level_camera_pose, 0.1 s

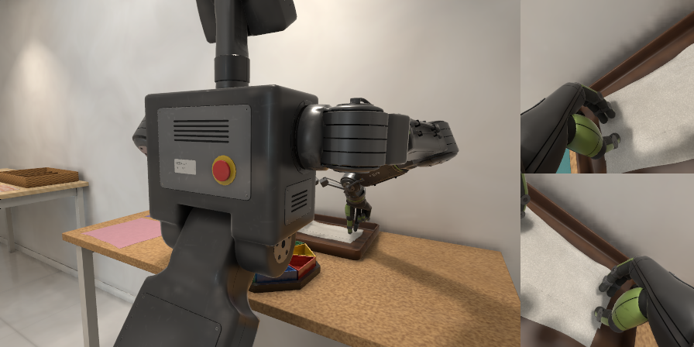R 325 348 1052, -4 100 4, 52 -1 86, 22, tips 15 28 124, 24 66 126, 6 66 125, -10 40 66, -21 39 59. L 170 349 1165, 6 100 -1, -53 2 -85, 23, tips 15 -28 124, 24 -66 125, 6 -65 125, -10 -40 66, -21 -39 59. Base. Camera 386, 0 14 99, 100 -1 0
R581587513496600504552499586022t500500500i500500500m500500500r500500500l500500500 L542587541506600499447502415023t500500500i500500500m500500500r500500500l500500500 B500500500

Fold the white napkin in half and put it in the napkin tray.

R581589513496600504552499586023t500499500i500501500 L542589541504600498447501415022i500499500l499500500
